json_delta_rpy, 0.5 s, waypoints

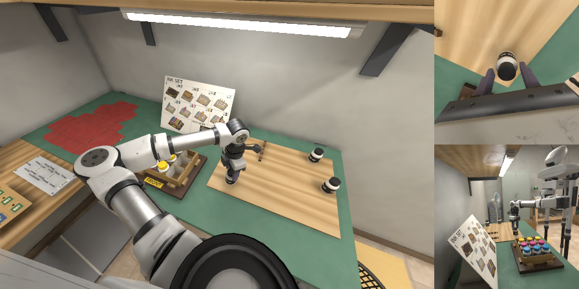R 619 48 80, 0 1 -100, -82 -57 0, 54. Base. Head 14 46. Camera 248 19 622, 68 17 -72, 24 -97 0

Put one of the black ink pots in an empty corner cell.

{"arm": {"position": {"x": 0.0, "y": -0.2, "z": 0.7}, "rotation": {"roll": -0.3, "pitch": 0.6, "yaw": 0.4}, "grip": 0.27}, "base": {"forward": -0.1, "left": -0.4, "turn_left": 0.0}}
